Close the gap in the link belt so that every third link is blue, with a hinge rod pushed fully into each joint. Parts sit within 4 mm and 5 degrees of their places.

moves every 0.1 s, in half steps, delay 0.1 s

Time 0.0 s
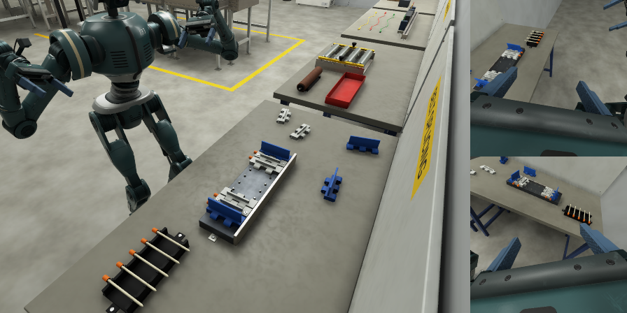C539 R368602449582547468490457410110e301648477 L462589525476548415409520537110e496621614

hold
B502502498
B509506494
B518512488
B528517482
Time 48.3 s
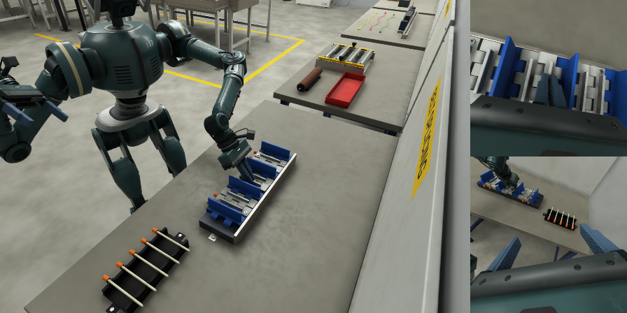C539 R381602411581547465486457411110e315648442 L518664420552579468448500415005e502600508

hold
hold
R509506493502502500460 L500502500500502500513
R519514481504504501460
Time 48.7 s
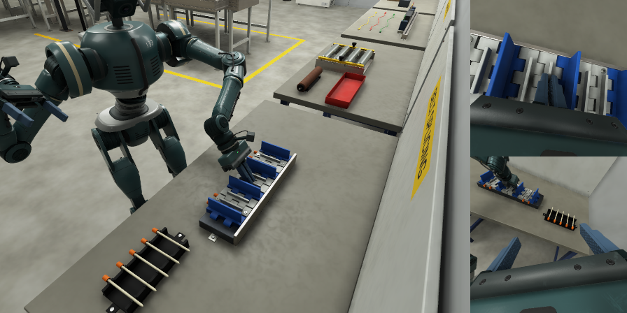C539 R381602411581547465486457411110e315648442 L518665420552579468448500415005e502601508

R533526465507506503460 L498492502
R547534452511510504460 L495474505
R560544442515514506460 L491448507
R567548437515514506460 L492432511500498500500
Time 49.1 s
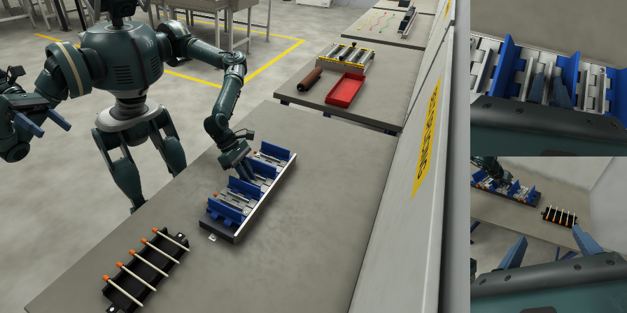C539 R388608404578551464483462409079e314647441 L517663420552579467447500415018e503600509

R570552439515514504460 L513432530500492500500e518454528
R572554442515516504466 L540444552500486500500e526458540
R577554446517516505500 L563466567500482500500
R577556450519516505500 L574488572500482500500
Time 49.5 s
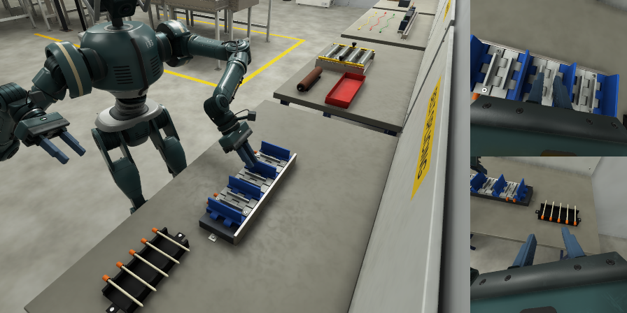C539 R403619391572558462474472408043e313640434 L520649427554579470452500412018e507591515

R577560458519518505500e537466450 L580496573500480500500
R578562468519520505500e562498456 L580494573500480500500
R580566482521520503500e582526467 L578494571500480500500
R582570495523520503500e590542478 L578496573502480500500
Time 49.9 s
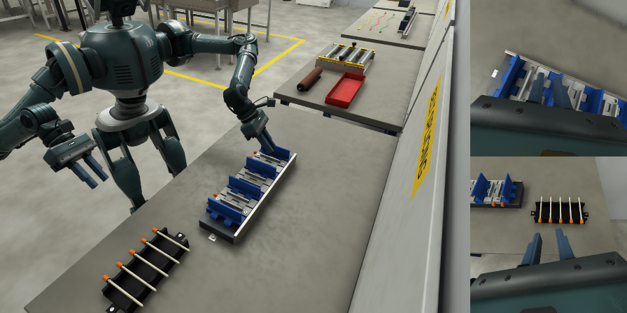C539 R419633381564567462462484409027e322633422 L537647443558579478465499406018e514589527

R579576502521518503500e588546491 L578494575502480500500
R573578503519516503500e579544502 L578494575500478500500
R559578499512512502500e558538511 L578494573500478500500
R544574495508506501500 L578494571500480500500
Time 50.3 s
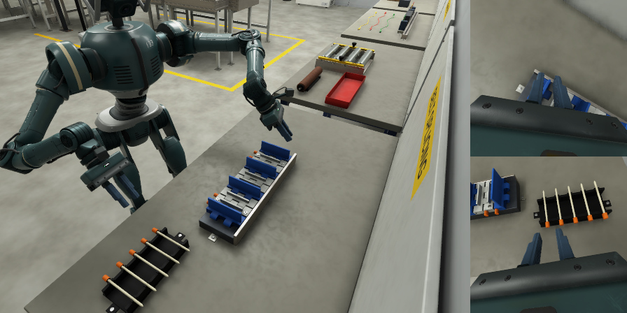C539 R435649380557574465450497413027e340642420 L554646458560579487480500402018e517589539

R527556494 L569496566500482500500
R515534494500502500500 L559496558500484500500
R507516495 L543496542500488500500
L526498526
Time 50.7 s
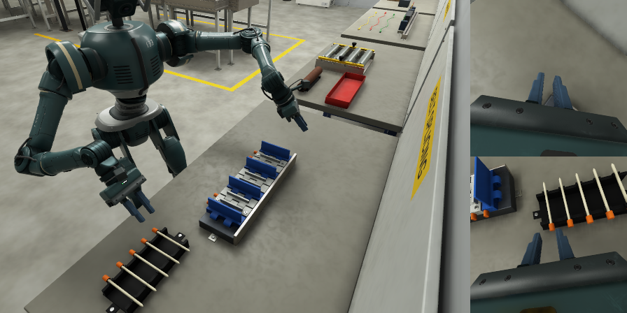C539 R442662378556576465447500415027e346647422 L569645473561579496494500400018e519589547

L512498512500498500500
hold
hold
hold
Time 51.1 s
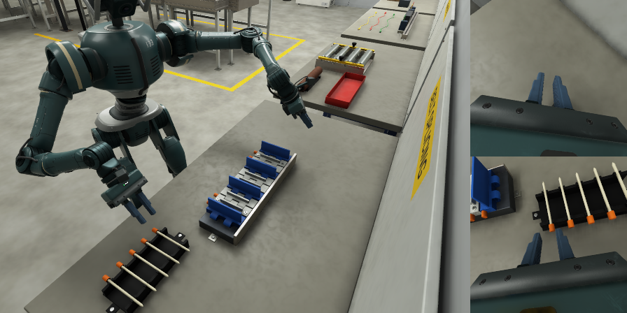C539 R442662378556576465447500415027e346647422 L573645476561579497497499400018e519590549

hold
R501510494
R504522489
R508532487
R510536488
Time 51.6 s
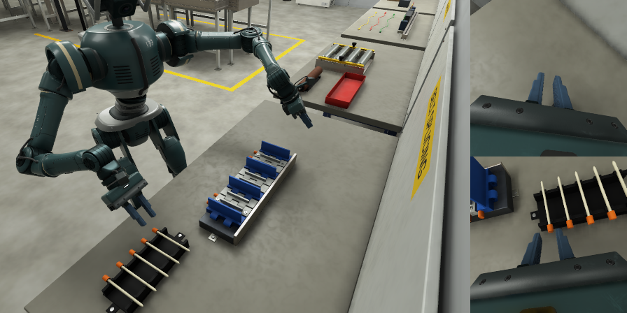C539 R442664377555576465447500415027e346648422 L573644476561579497497500400018e519590549

R511532492
R507524495
R504512497
hold
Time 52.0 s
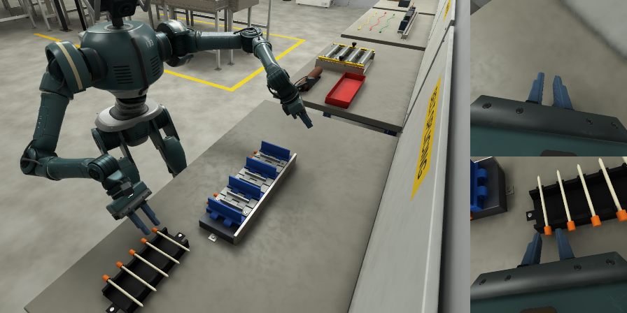C539 R444671375556575465447500415027e348649423 L573644476561579497496500400018e519590549

R500500500
R500500500500500500473
hold
hold
hold
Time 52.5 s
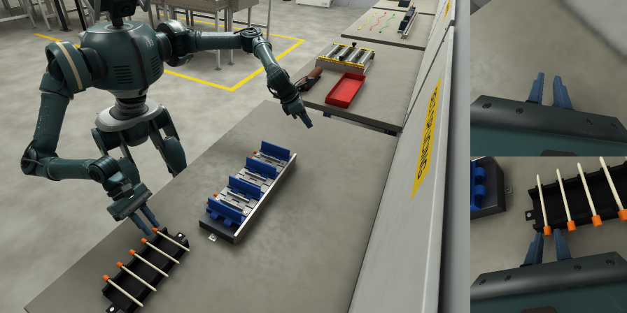C539 R444672375555576465447500415016e348649424 L573644476561579497496500400018e519590549

hold
hold
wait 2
R500488500
R500472502
